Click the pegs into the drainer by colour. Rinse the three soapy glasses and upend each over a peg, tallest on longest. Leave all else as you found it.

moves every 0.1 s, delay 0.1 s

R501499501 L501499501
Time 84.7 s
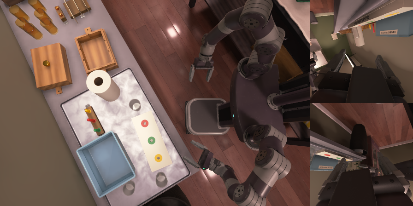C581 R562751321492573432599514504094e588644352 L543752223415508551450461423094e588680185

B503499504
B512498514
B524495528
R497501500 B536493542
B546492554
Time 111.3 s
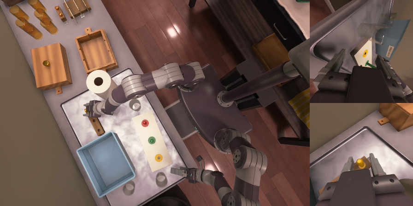C581 R392768278423564500501502600050e478677293 L529766192420560506440420511094e574663183

R501496498
R501495497
hold
hold
hold
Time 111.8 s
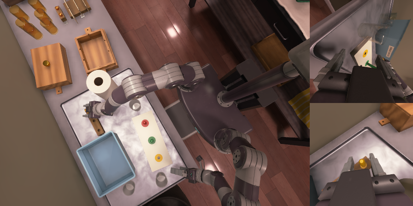C581 R392767276423564500501502600050e478676292 L529766192420560506440420511094e574663183

R501499501500501500460
R501499501500501500460
R501499501500500500460
R501499501500500500480
hold
hold
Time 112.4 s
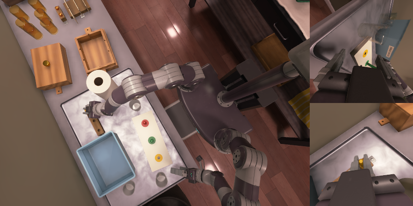C581 R392767277423564500502502600016e478676292 L529766192421560506440420511094e574663183

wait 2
R501490501499499500500 L501499500
R501482501 L500498499499500501500
R505478499500498500500 L499497498498501501500
R512479495501497500500 L499497497496502501500
R525479488502495499500 L499496495492504500500
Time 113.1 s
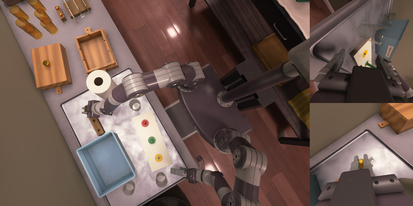C581 R392762277423564499500502600016e480672293 L528766191420560506441420511094e574662183

R537479483502494498500 L498495494488506500500
R547480481503494497500 L498495495486507500500
R551482481503493497500 L498496495485507501500
R553484483503493497500 L498498495485507500500
R553486484502492497500 L497499496485507500500
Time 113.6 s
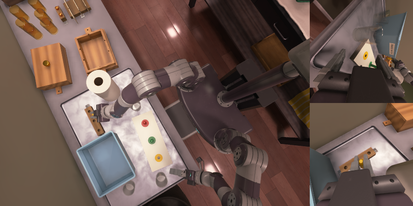C581 R412751268425566494490498599016e493658291 L527764188420560502444425534094e574660186

R554488485502492498500 L497498496485508500500
R554489484502492498500 L498498497485508500500
R553492481501492498500 L499498496485507500500
R551495476500491498500 L499499496486507500500
R548499469499490499500 L498498496486507499500
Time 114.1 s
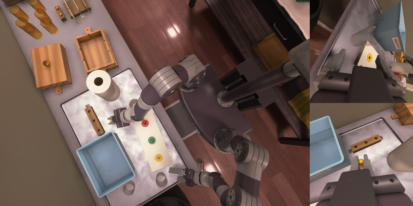C581 R439745259429569486476495597016e509646290 L525763186420560496450438560094e573660189

R544502463499490500500 L497497497485507499500
R542505460499490500500 L498498498485507499500
R541506459498489500500 L498498497486507500500
R540507458498489500500 L498497497487507500500
R540508458497490500500 L498496497486507499500
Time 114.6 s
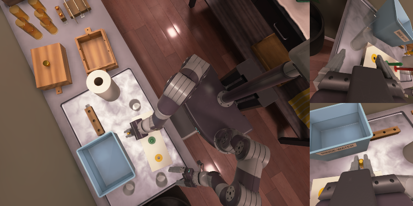C581 R462746240432569473460497592016e520646282 L524763183420560491459456580094e572660192

R541508459497490500500 L498496498486507499500
R542508460497489501500 L498497499486507500500
R543510461497489501500 L498497499486507500500
R544511462497490501500 L498497499486507499500
R544512465497490500500 L499496499486506499500
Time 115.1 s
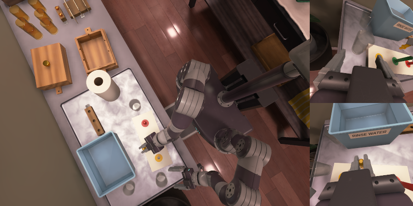C581 R483751219437566459445500583016e529650271 L522761182419558487470478593094e572660194

R542512469497491500500 L499496500487506500500
R534510477497492500500 L499497500490505500500
R524507485498494500500 L499498501493503500500
R512503493 L499498501496502500500
hold
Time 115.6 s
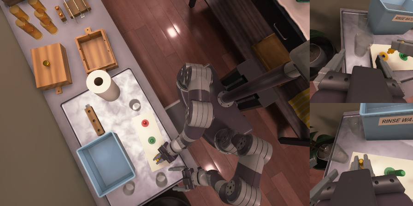C581 R502756204443564448434502575016e538657263 L522760181418555483479498598094e572660196

L500499501500500500500
hold
R501500501
R502505502
R503510503
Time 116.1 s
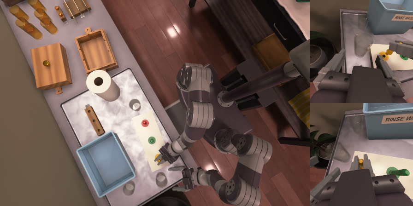C581 R503757203444564447433503574016e538657263 L522760181418555483479499598094e572660196

R503511503
R502510503
R500509502
R500508502
hold
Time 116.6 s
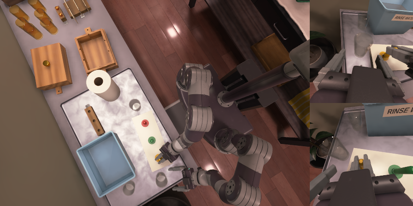C581 R504762204444564447433503574016e539661260 L522760181418555483479499598094e572660196

R501505502
hold
hold
R500501502
R500497502
R499496501
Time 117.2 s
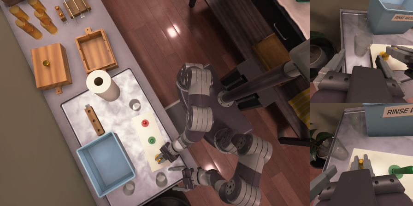C581 R504762204443563447433503574016e539662259 L522760181418555483479499598094e572660196

R498497500
R499502501
R500506501 L500499502
R501505501
hold
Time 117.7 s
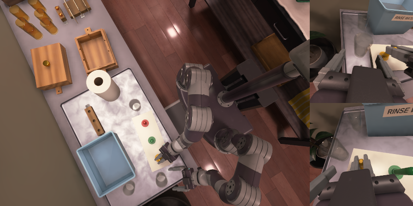C581 R503763204444564447433503574016e538662259 L522760181418555483479499598094e572660196

hold
R500503502
R500506502
R500508502
R501509501
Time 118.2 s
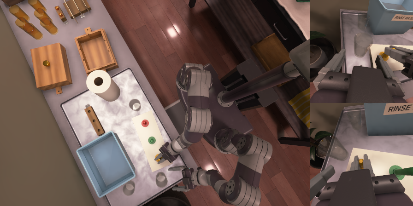C581 R503765204444564447433502574016e538663258 L522760181418555483479499598094e572660196

R501509501
R501510501
hold
hold
hold
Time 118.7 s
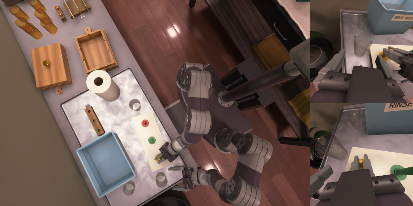C581 R503767204443563447433502575016e538665257 L522760181418555483479499598094e572660196

R501503502
R501499502
hold
hold
hold
hold
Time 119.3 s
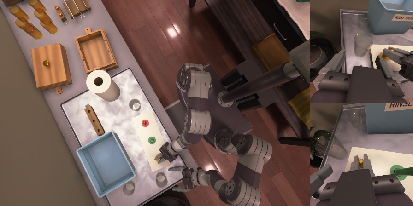C581 R503767204444564448433502574016e538665257 L522760181418555483479499598094e572660196

R500500502499500500534
R501499502 L499500501
R504494506500499500500 L494507500
R508487511500498500500 L486514499499501499500
R511481514500496500500 L478520498499502499500
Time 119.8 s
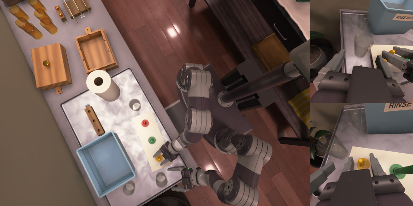C581 R504766205444564447432502574050e539664258 L520762180418555483480499598094e571661196

R512479513500496500500 L474522498499502499500
R510481510500497500500 L476519498
R508486507500498500500 L481514498
R504492504 L489507499
R502497502500499500500
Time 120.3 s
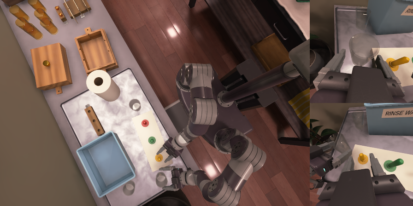C581 R509757210447564444428503570050e541656265 L508772179418556485482500598094e560671193

hold
L501499502
R500499502
hold
hold
R500499502 L500499502
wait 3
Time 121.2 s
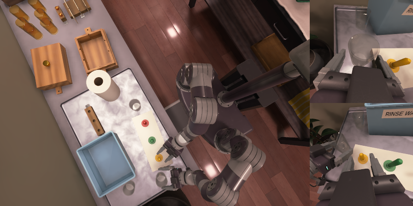C581 R509757210448564443428503569050e541655266 L507772179419556485482500598094e559671194

L500499501499500500460
L500499501499500500460
L501499502500500500460
L501499502500500500490
L500499502500500500490
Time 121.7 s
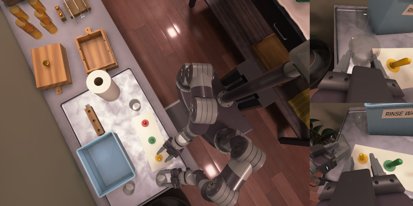C581 R509757210448564443428503569050e541655266 L507772179419556484482501598061e559671194

L500499501500500500490
hold
hold
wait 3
R500498501 L500489501500499500500
R500497501499500500500 L498479500501497500500
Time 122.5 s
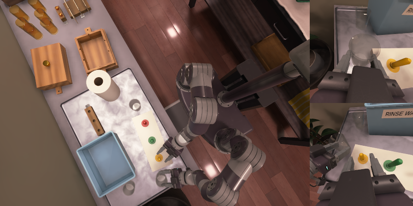C581 R509757210448564443428503569050e541655266 L507772179419556484482501598061e559671194

R497494501498500499500 L491471497502495500500
R493491501497499499500 L484468495504493500500
R488488501496498498500 L473464491507491499500
R485488501495498498500 L466462489508490499500
R484490502495498497500 L462459490508490499500
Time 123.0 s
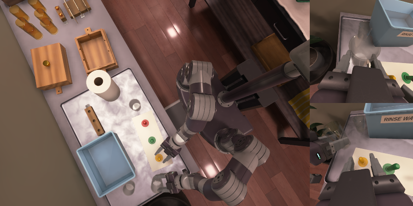C581 R506753210449562440427506568050e539653269 L501758176421558480471494596061e560659202

R483493503495498497500 L463458492508490499500
R484494503495499497500 L464457494508490499500
R485494504496499497500e486499505 L465458498508489499500
R486494504496499497500e486497504 L464460504508489499500e496489508
R486495504495499497500e492498502 L463464511508490499500e491488514
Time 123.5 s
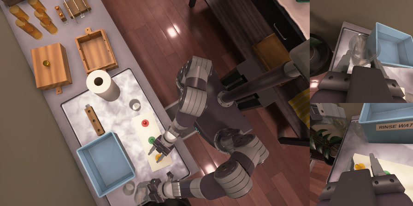C581 R497749210455559433426516565050e531651274 L480735172428564474452480585061e559646212

R486497504495499497500 L461472520509490499500
R486494504495499497500 L459479528510490499500
R487495504495499497500 L459489532510490499500
R488494503495500497500 L460498532509490499500
R489494503495500497500 L463511529510490498500
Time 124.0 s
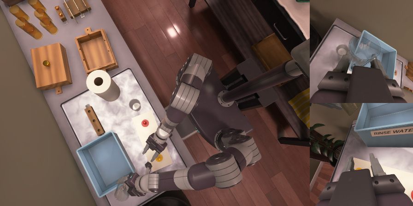C581 R489747212459556428426526562050e525651276 L459724184435571473436468570061e551643219

R490494503495500498500 L466523525511491497500
R490494503495500498500 L468535521512491496500
R490494502495500498500 L469542517512490495500
R490494502495499498500 L471546513512490495500
R491494502495499498500 L475548510513490495500
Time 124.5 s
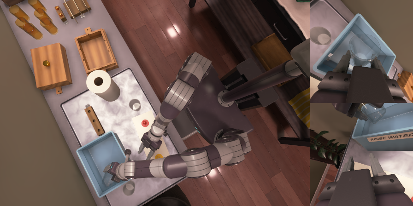C581 R483745213462551423427534559050e520651279 L441740195446581477422462550061e533657222

R491493502494500498500 L482550504513490496500
R492493502494500498500 L489549500512490496500
R494494502495500499500 L495540497510492497500
R496495501497500499500 L498528497508494498500
R496495501497500499500 L499516497506495499500
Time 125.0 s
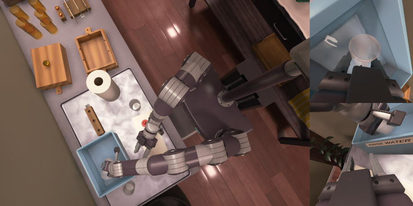C581 R478742214464545419428542555050e516652281 L432763197456589487413460528061e519680219

R495495501496500499500 L500510498505495499500
R493494502495500499500 L499506500507494499500
R491492503493500499500 L500506503510493499500
R489490503492500498500 L500505505514492499500
R487489503491500498500 L501504508516491500500
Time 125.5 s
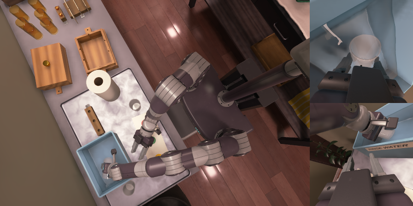C581 R474739215465539415429548551050e513652283 L432769197459591496409460512061e517688216

R487488504491500498500 L502502509517491501500
R487488504490500498500 L503502510518492501500
R487487504490500498500 L503502510518492501500
R487488504491500498500 L503503511518492502500
R487489504491500498500 L503502510516493502500
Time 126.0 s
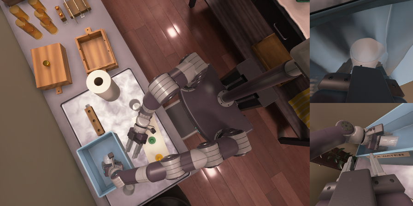C581 R467733217466525409431559542050e507655286 L432770203457588518410459485061e517691212

R488491504492500499500 L502499508514494503500
R490492504493499499500 L502497506511496503500
R493494503495500499500 L501497504508497503500
R497497502497500499500 L501497502504498502500
hold
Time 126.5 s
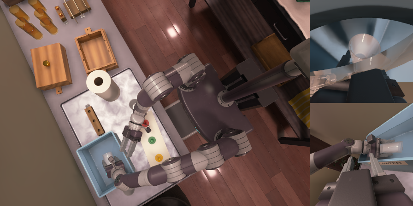C581 R461730219467516407432565535050e502657288 L432770206451581532414460469061e519693209

hold
hold
hold
hold
R502499499 L502498500
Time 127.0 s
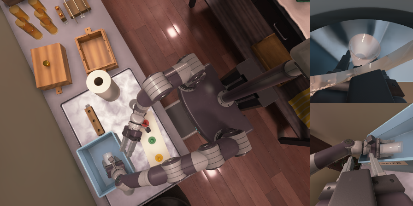C581 R461730219468515407432565534050e501657288 L432770206450581532414460469061e519692208

R503499498
hold
hold
hold
R499497502499500500540 L500492500502500501500
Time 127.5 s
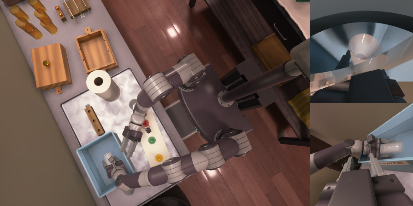C581 R461730218468515407432565534050e502657288 L432770206450581532414460469061e519692208

R498496502498500500540 L498484500505499502500
R497496502497500499533 L496477499506499503500
R497496503497500499500 L497476499507498503500
R496495503497500499500 L497475499507498503500
R496494503497500499500 L498474501508498503500
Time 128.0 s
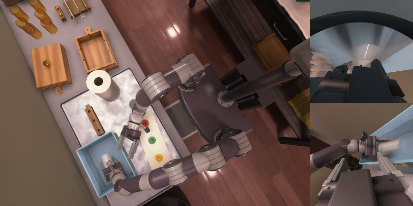C581 R459728219468512406433568531094e501658288 L430761205447575538416460463061e520690207

R496494503497500499500 L499474502508498504500
R496494503496499499500 L500474502507498505500
R496495504496499499500 L500474502507497505500
R496495504496500498500 L501473502507497505500
R494493504495500498500 L504471502506498506500
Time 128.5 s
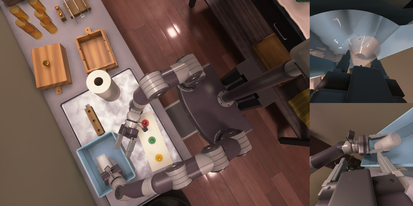C581 R457726221469507405435571527094e498659290 L429748206440566545421459454061e522684205

R492491505494500498500 L507467502505498508500
R489490508491500497500 L513460502503498510500
R487490509489500496500 L519455503501499511500
R485491506487500495500 L523458507499500512500
R485493500488500495500 L524466511498500511500
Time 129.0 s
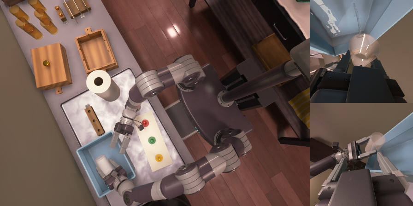C581 R451722223469497405438577517094e494662292 L433731207429553547429451449061e531669206

R487495497490500496500 L521477512499500509500
R491497495493500498500 L516486510500501507500
R496499496496500499500 L510494506
hold
L501498501
